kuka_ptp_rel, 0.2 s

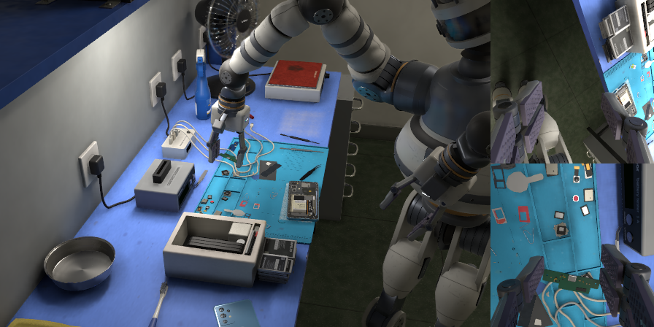R joints 150 4 -50 116 44 -36 79, 271 -474 865, 3 -10 -99, 35 -93 11, 57. L joints 157 28 42 119 -28 -38 50, 330 35 968, 6 -47 -88, 7 -88 47, 60. Torso joints 436. Camera 1120 366 1576, -63 -58 -52, -67 74 -1

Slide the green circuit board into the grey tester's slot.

R: PTP_REL {A1 -3.59, A2 -5.77, A3 -1.09, A4 -0.22, A5 3.78, A6 2.58, A7 9.35}
R: GRIP(47.6)
L: PTP_REL {A1 -0.84, A2 -0.17, A3 0.07, A4 -0.55, A5 0.22, A6 -0.39, A7 -0.22}
SET_torso({t1 1.2})
